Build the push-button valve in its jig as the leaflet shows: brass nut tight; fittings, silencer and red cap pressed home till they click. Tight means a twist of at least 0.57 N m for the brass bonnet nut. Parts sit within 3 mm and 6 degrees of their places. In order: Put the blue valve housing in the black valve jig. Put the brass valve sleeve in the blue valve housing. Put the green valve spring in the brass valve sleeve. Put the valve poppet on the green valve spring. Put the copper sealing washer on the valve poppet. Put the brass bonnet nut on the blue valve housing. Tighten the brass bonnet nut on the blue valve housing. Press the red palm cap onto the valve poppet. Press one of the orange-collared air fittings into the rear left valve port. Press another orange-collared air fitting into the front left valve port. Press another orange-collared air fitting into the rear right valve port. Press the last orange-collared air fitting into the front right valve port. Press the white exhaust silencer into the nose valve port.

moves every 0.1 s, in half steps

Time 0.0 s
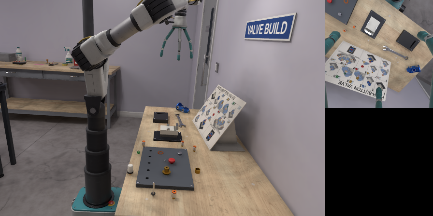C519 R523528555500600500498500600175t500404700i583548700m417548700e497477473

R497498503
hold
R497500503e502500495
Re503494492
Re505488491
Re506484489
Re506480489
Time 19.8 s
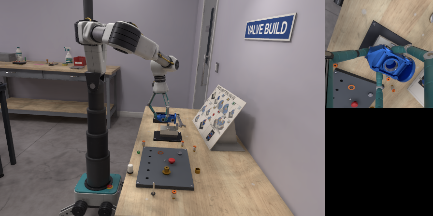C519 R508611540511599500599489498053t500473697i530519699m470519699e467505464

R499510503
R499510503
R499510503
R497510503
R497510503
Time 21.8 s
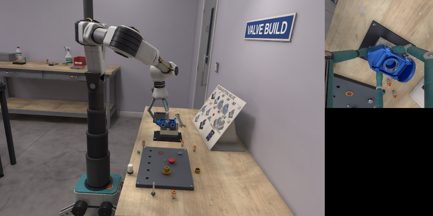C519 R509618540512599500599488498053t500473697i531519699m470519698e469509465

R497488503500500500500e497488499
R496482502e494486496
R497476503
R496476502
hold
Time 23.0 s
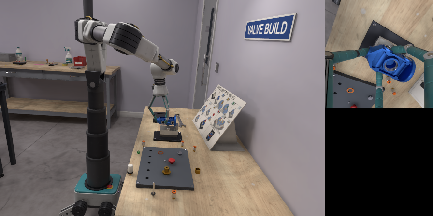C519 R509614540511599500599489498053t500473697i530519699m470519699e468507465

R499498503502500504500
R499502503
R497506503
R497508503
R496510502
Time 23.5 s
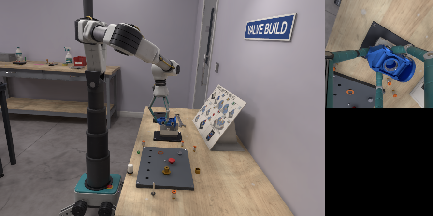C519 R509616540509600501600491498053t500473697i530519699m470519699e469507466

R496510502
R496508502
R499508503
R499510503
R498512501
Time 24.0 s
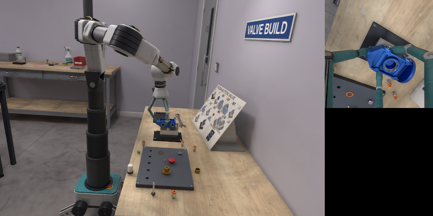C519 R508618540510599501599490498053t500473698i530519698m470519698e469508466

R499496503500500500500
R498494501
hold
hold
hold
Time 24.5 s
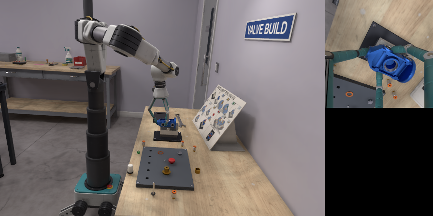C519 R509618540511599501599489498053t500473698i531519699m470519698e468508466

hold
R498490501498500501500
R498484501
R497478503
R498476505
R497480503500500500500
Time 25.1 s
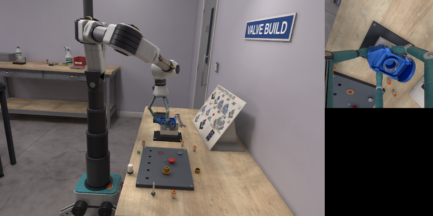C519 R509615540510600500599490498053t500473697i530519699m470519698e468507465

hold
hold
hold
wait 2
R499496503498500501500
R499498503
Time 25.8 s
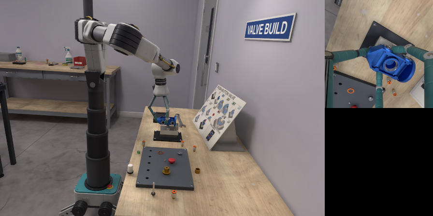C519 R509614540509600500600491498053t500473697i530519699m470519698e468507465

R499502503
R497506503
R496508502
R496510502
R497510503
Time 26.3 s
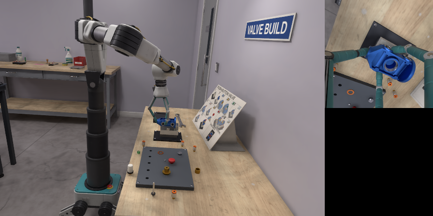C519 R508617540509600500600491498053t500473697i530519699m470519698e469508466

R499510503
R499508503
R498510501
R498514501
R499494503500500500500
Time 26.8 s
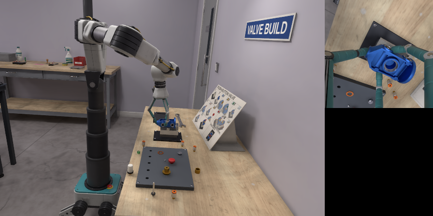C519 R509618540510599500599490498053t500472698i531519698m470519698e469509466

hold
hold
hold
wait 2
R496494502
R496492502
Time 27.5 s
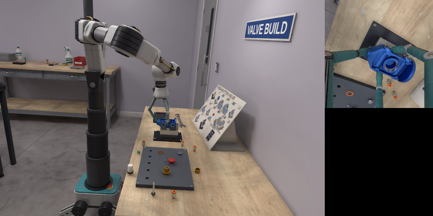C519 R509618540509600500600491498053t500473697i531519699m470519698e469509466

R496490502500500500500
R498492501
R500496500
R500502500500500500500
R498506501
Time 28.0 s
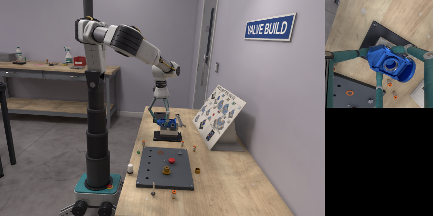C519 R509617539509600500600491498053t500473697i531519699m470519698e469509466

R499510503
R497510503
R497510503
R497510503
R499512503
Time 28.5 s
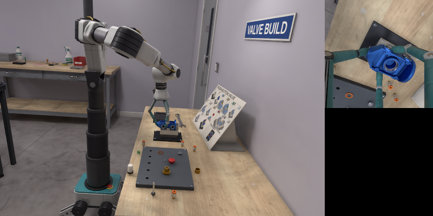C519 R509620539508600500600492498053t500473697i531519699m470519698e470510467

R499512503
R499510503
R498508501
R498496501
hold
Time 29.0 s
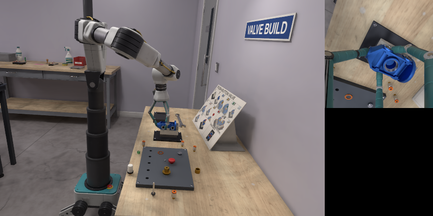C519 R509622539509600500600491498053t500473697i531519699m470519698e470511467

hold
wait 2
R497496503
R497498503t500510498i468487490m532487490
Rt500499500i500500501m500500501
Ri501501500m499501500
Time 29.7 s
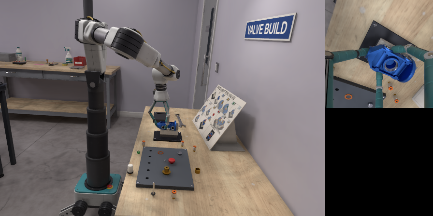C519 R509622539509600500600491498055t500472697i532519699m469519699e470511467

Rt500498500i501501500m499501500
Rt500498500i501501499m500501499
Rt500497500i501501500m499501500
Rt500487501i507504500m493504500
Rt500483502i507504501m490505501
Rt500487502i508504501m492504501
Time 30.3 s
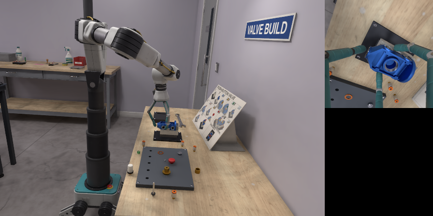C519 R509622540509600500600491498076t500458699i539523699m461524699e470511467

Rt500496501i502501500m498500500
Rt500501500i499499500m503498500
Rm503498500
Ri498499500
hold
R498486501
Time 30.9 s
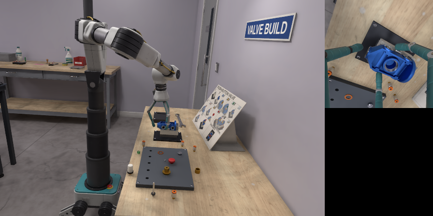C519 R509622540509600500600491498079t500455699i540523700m461523699e470511467

R498468501
R502448495500502500500t500506500i495497500m505497500
R506436484501506502500t500511500i490494500m509494500
R519446459501516502500t500512500i490494500m510494500
R535468426502526504500t500512500i490494500m510494500
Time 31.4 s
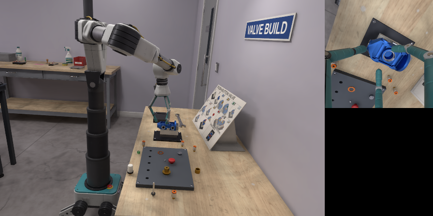C519 R510613537508600500600492495059t500465699i531518700m469518700e466507464

R550492395502538504500t500506500i495497500m505497500
R558508374503544503500t500511497i485491496m514492496
R562514363503550503500t500502500i498499500m502499500e451500469
R565516358503552503500t500502500i497498500m503499500
R566516357502554504500t500517495i480488493m520488493
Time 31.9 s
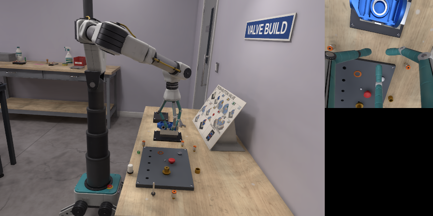C519 R522614512506600501593495465038t500475699i521512699m478513699e457507457

R566518357502554504500t500500501i500500501m500500501
R567518359502554504500t500507499i491495498m509494498
R567518359502554504500t500490503i513507504m488507504
R567518359500552504500m493504502
R567518359499548503500t500493502
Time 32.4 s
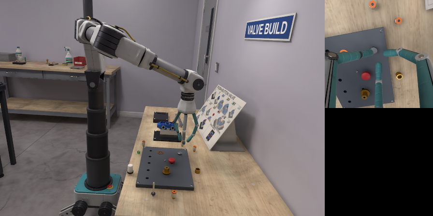C519 R536618482501600501573500432031t500477699i518510699m482510699e456510457

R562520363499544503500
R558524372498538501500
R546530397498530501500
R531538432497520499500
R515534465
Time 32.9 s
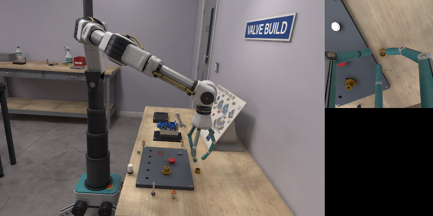C519 R548624458499600501554502416036t500475700i521512699m479512700e465517464

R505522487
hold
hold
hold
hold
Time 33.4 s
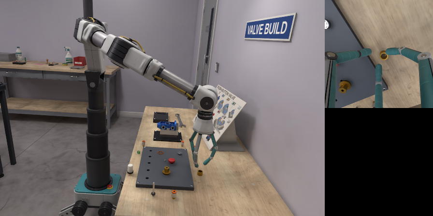C519 R549628455500600500552500415036t500475700i521512699m479512700e466519465

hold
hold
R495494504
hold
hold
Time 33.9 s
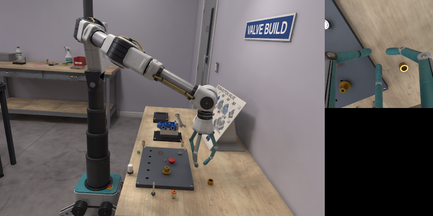C519 R549627456500600500552500415036t500475700i521512699m479512700e466519465

hold
R497478503
R497460503e503480497
R496446502
R496446502
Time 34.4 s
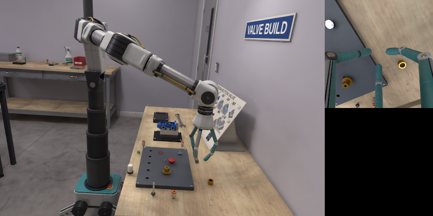C519 R549622456500600500552500415036t500475700i521512699m479512700e465516464

R496460502
hold
hold
hold
hold
B503497500
